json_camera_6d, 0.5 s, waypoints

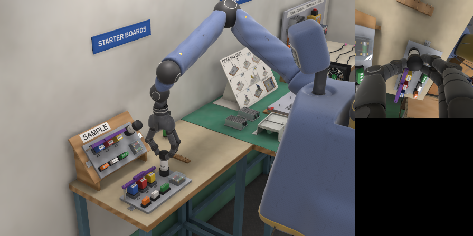R -57 139 1852, 4 90 43, 92 14 -37, 29, tips 0 -26 175, 15 26 177, -15 26 177. Camera 1069, -1 -89 -45
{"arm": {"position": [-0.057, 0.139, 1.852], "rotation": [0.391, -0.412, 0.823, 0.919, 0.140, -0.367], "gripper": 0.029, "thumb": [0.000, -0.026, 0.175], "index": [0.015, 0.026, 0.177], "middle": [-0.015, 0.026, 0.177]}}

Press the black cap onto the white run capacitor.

{"arm": {"position": [-0.058, 0.152, 1.858], "rotation": [0.399, -0.413, 0.819, 0.916, 0.145, -0.373], "gripper": 0.015, "thumb": [0.000, 0.003, 0.162], "index": [0.015, 0.001, 0.168], "middle": [-0.015, 0.001, 0.168]}}
